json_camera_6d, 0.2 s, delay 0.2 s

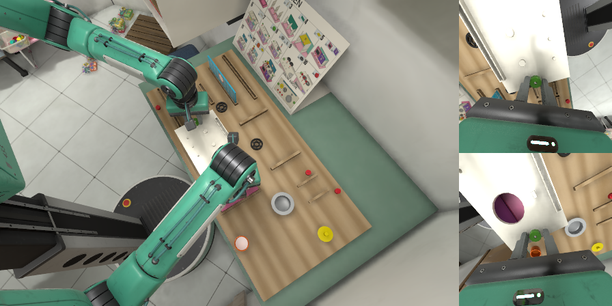R 22 98 679, 7 35 93, 97 -23 2, 32. L -108 -102 763, 6 34 94, -100 7 4, 23. Base. Camera 1620, -6 -35 -93
{"right": {"position": [0.022, 0.098, 0.679], "rotation": [-0.219, -0.908, 0.358, 0.974, -0.228, 0.016], "gripper": 0.032}, "left": {"position": [-0.108, -0.102, 0.763], "rotation": [0.051, 0.936, -0.347, -0.997, 0.067, 0.035], "gripper": 0.023}, "base": [0.000, 0.000, 0.000]}

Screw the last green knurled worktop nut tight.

{"right": {"position": [0.023, 0.098, 0.679], "rotation": [-0.918, -0.350, 0.190, 0.393, -0.869, 0.302], "gripper": 0.032}, "left": {"position": [-0.107, -0.101, 0.763], "rotation": [-0.787, 0.592, -0.174, -0.614, -0.725, 0.311], "gripper": 0.019}, "base": [0.000, 0.000, 0.000]}
